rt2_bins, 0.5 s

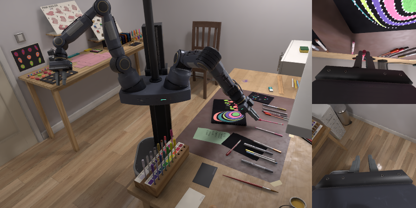R 313 -480 347, 60 2 -80, 3 -100 0, 24. L 292 590 51, 30 64 -71, -90 43 1, 10. Base. Camera 1366 161 820, -85 -11 -51, -7 99 -10

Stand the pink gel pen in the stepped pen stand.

0 128 128 128 128 128 128 199 138 114 164 103 137 129 255 128 128 128
